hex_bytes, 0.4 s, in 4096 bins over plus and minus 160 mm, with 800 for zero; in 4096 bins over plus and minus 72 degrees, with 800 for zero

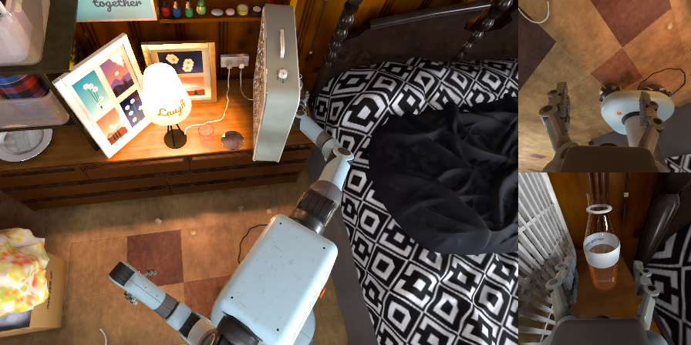R 326 1291 1076, 3 31 95, 100 0 -4, 88. L -319 1433 142, 13 99 -9, 55 0 84, 104. Camera 1942, 9 90 43, 99 -10 0

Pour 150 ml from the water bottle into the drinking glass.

8407E69958008008002778007FE800800800800000
